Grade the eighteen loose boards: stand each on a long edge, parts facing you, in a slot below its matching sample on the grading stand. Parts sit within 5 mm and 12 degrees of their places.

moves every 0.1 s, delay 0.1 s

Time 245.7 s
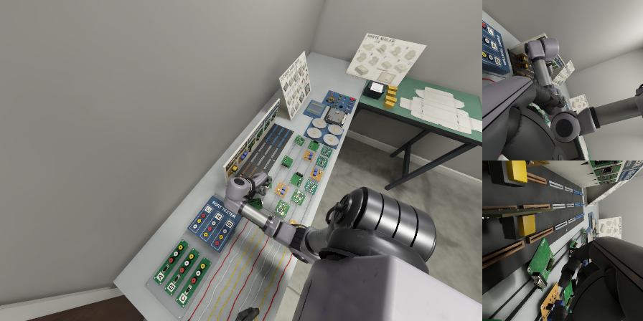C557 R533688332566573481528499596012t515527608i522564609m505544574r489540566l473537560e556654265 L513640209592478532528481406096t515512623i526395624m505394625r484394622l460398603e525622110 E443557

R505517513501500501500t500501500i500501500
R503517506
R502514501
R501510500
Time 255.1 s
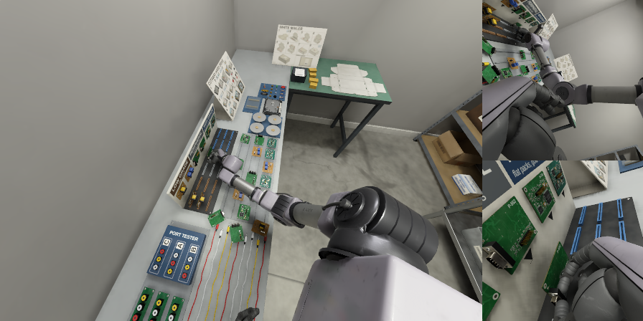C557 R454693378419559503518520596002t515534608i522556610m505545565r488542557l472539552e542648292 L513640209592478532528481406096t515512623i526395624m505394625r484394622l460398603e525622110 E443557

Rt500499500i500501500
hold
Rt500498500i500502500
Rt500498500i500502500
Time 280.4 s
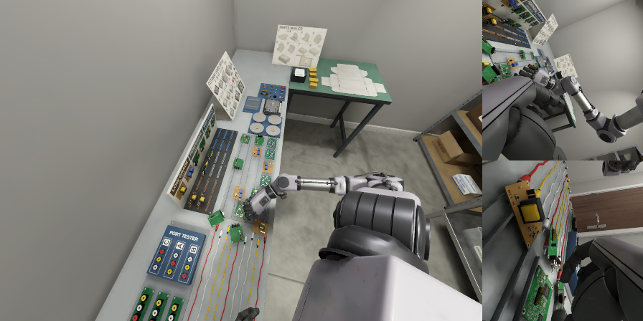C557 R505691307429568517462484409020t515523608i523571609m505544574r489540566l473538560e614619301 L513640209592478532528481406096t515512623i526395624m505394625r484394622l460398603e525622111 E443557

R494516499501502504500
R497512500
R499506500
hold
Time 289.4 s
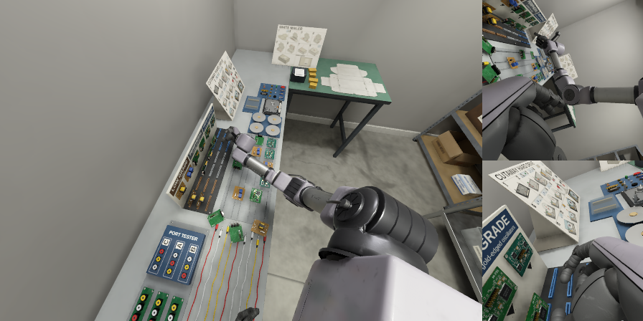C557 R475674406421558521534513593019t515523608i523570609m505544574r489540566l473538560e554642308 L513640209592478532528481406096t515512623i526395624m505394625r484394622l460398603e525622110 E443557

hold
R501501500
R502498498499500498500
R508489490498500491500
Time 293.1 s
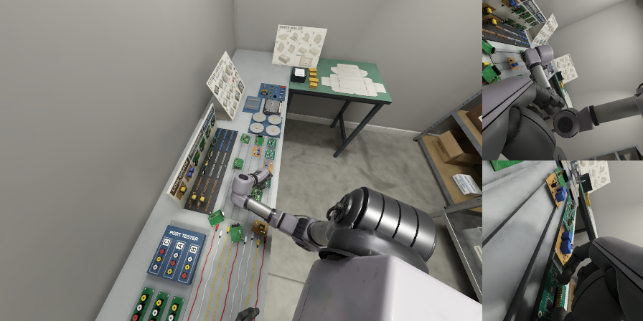C557 R534696344557582490534487593014t516526608i523567609m505544575r489540566l473538560e560653273 L513640209592478532528481406096t515512623i526395624m505394625r484394622l460398603e525622110 E443557

Ri500495500
Rt500501500i500495500
Rt500498500i500499500
Rt501502499i500497499m500500499r500500499l500500499
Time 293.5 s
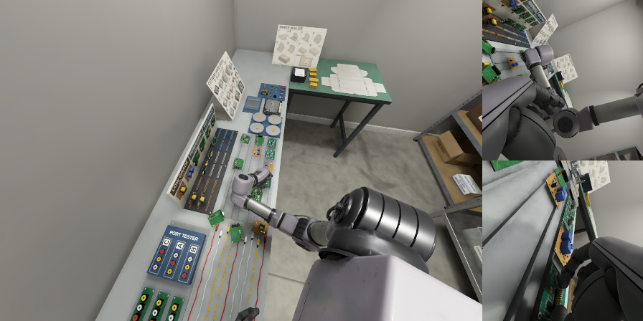C557 R534696344557582490534487593011t515527608i522562610m505544575r489540566l473538560e560653272 L513640209592478532528481406096t515512623i526395624m505394625r484394622l460398603e525622110 E443557

R500501500i500498498m500500497r500500497l500500498
Rt500504499i499496498l500500497
Rt500505499i499495498m500500497r500500497
Rm500500497r500500497l500500498
Rt501506498i500493497m500500497l500501498
R500498500t501507498m500500497r500501498
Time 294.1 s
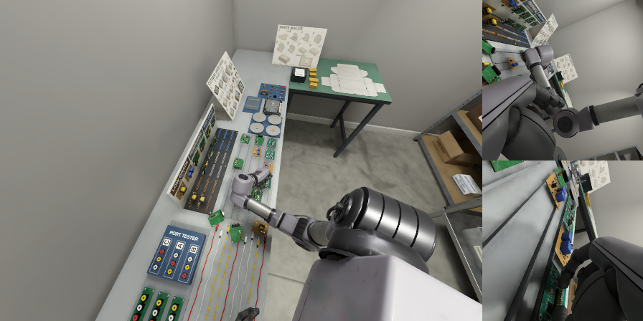C557 R534696344557582490534487593011t515527608i522562609m505544570r489540562l473538556e559653273 L513640209592478532528481406096t515512623i526395624m505394625r484394622l460398603e525622110 E443557

R500494500t501508498i499492497m500500497r500501498l500501498
R496488504501500505500t501509497i499491496m500500497r500501498l500501498
R489482510502500513500t501510496m500500497r500501498l500501498
R479479519504500520500t501511496i499490495r500501498
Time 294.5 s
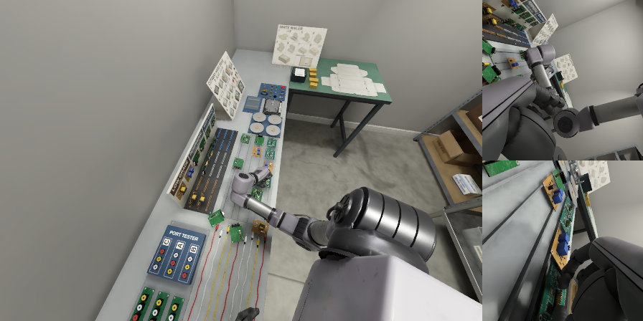C557 R533694345554584491535488593010t515527609i522562610m505544566r488541559l473539554e560653273 L513640209592478532528481406096t515512623i526395624m505394625r484394622l460398603e525622110 E443557

R468480528506500526500
R461483533507500530500i499489494m500501498r500501498l500500498
R460486534507500530500
R459489534507500529500t503512495
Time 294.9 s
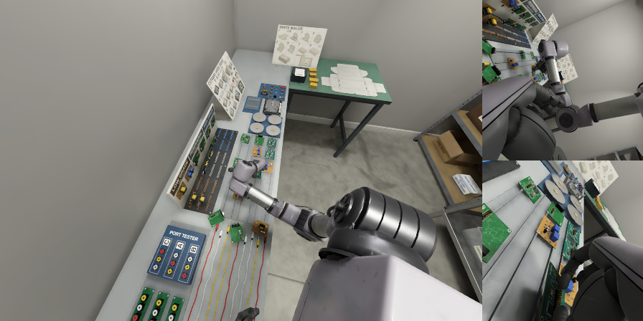C557 R519686356520598498538494592010t514528609i522562610m505544564r488542557l472540552e562652281 L513640209592478532528481406096t515512623i526395624m505394625r484394622l460398603e525622110 E443557

R458491535507500529500
R459494535506500529500
R459496534506500529500
R459498534507501530500
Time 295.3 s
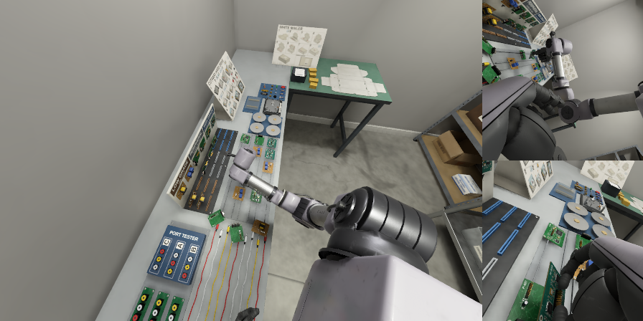C557 R499682372476597507539502592011t515528609i522562610m505545563r488543556l472540551e562649292 L513640209592478532528481406096t515512623i526395624m505394625r484394622l460398603e525622110 E443557

R458500535508501532500
R462502532508500533500
R469505526508500532500
R481506516506500524500
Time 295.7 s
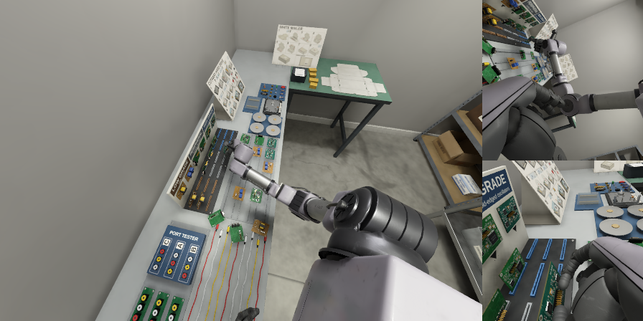C557 R479681387435574517536511593011t515528609i522562610m505545563r488543556l472540551e559647297 L513640209592478532529481406096t515512623i526395624m505394625r484394622l460398603e525622110 E443557

R492504506503500512500
hold
hold
hold
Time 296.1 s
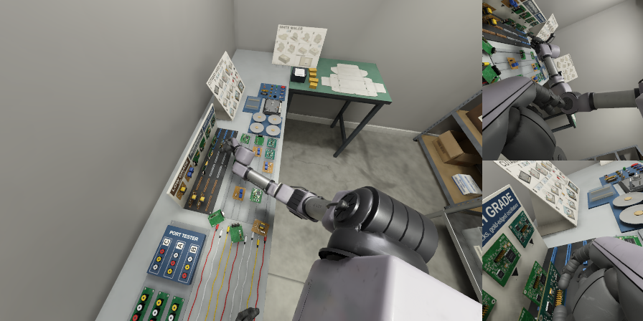C557 R473681392420557520534514593011t515528609i522562610m505545563r488543556l472540551e557647298 L513640209592478532528481406096t515512623i526395624m505394625r484394622l460398603e525622110 E443557

hold
R500501500
hold
R500501500
hold
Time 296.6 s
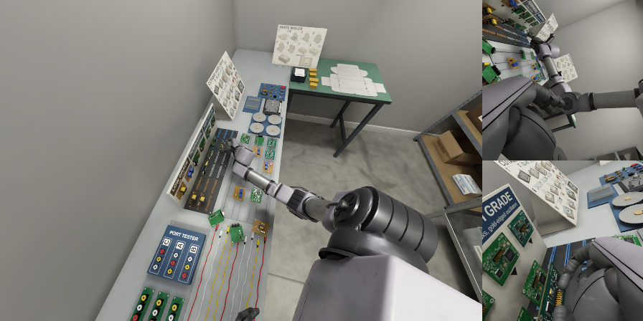C557 R474682392421557520534513593011t515528609i522562610m505545563r488543556l472540551e557647297 L513640209592478532528481406096t515512623i526395624m505394625r484394622l460398603e525622110 E443557

hold
hold
B502497500
B509488500
B519476500
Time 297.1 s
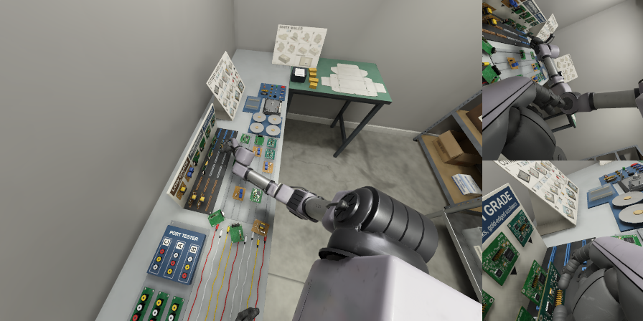C557 R474682392421557520534513593011t515528609i522562610m505545563r488543556l472540551e557647298 L513640209592478532528481406096t515512623i526395624m505394625r484394622l460398603e525622111 E443557

B528466500
B533459500
B535456501
B534458501
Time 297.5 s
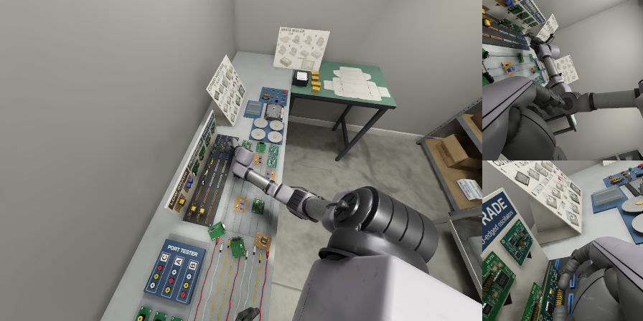C557 R474682392421557521534513593011t515528609i522562610m505545563r488543556l472540551e557647300 L513640209592478532529481406096t515512623i526395624m505394625r484394622l460398603e525622113 E443557

B530463500
B522473500
B512485500
hold
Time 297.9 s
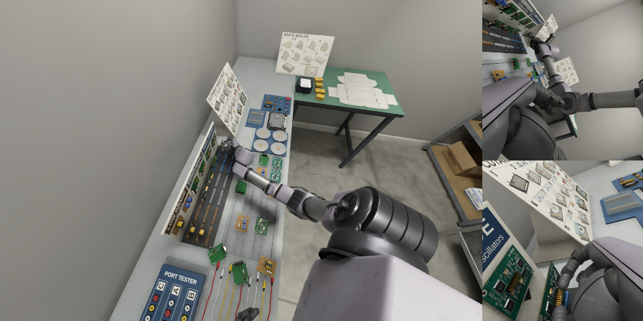C556 R474681392421557521534513593011t515528609i522562610m505545563r488543556l472540551e557647297 L513640209592478532528482406096t515512623i526395624m505394625r484394622l460398603e525623110 E443557

hold
hold
R500499501
hold
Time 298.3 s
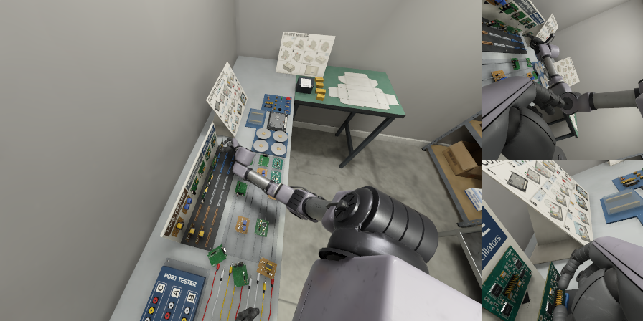C557 R474682392421557520534514593011t515528609i522562610m505545563r488543556l472540551e557647298 L513640209592478532528481406096t515512623i526395624m505394625r484394622l460398603e525622110 E443557

hold
hold
R497504501501501499500
R494509501503501499500
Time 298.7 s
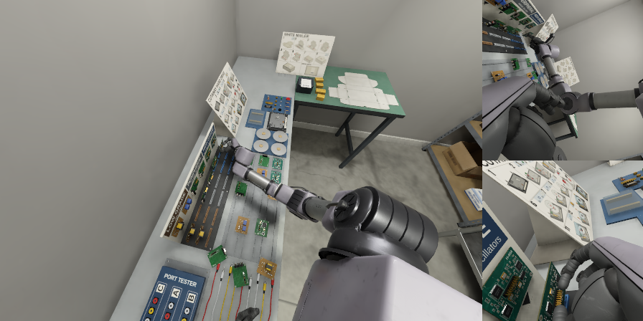C557 R474682392421557520534513593011t515528609i522562610m505545563r488543556l472540551e557647297 L513640209592478532528481406096t515512623i526395624m505394625r484394622l460398603e525622110 E443557

R493511500503501499500
R494511500503501498500
R496506501502501499500
R498502500
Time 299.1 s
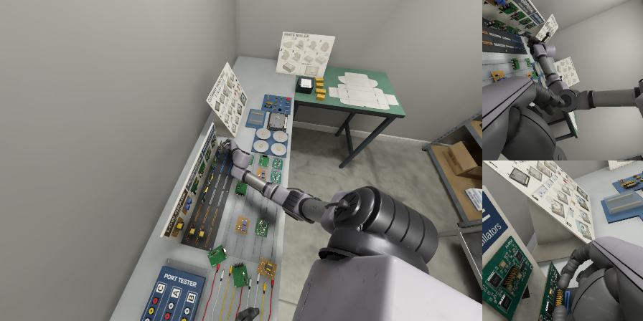C557 R471686392422558524535509593011t515528609i522562610m505545563r488543556l472540551e552647296 L513640209592478532528481406096t515512623i526395624m505394625r484394622l460398603e525622110 E443557

hold
hold
Rt503512496
hold
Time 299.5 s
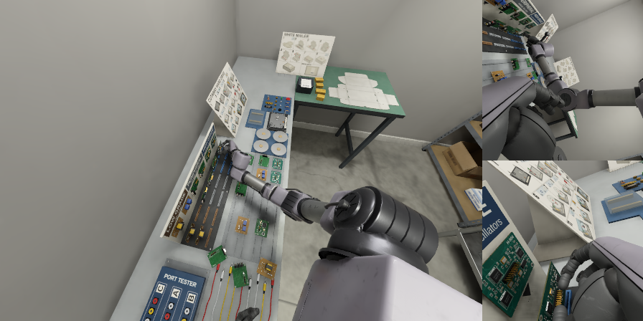C557 R471686392423558525536508593011t515528609i522562610m505545563r488543556l472540551e552647296 L513640209592478532528481406096t515512623i526395624m505394625r484394622l460398603e525622110 E443557

hold
hold
R500505501500498500500
R500510500501497499500
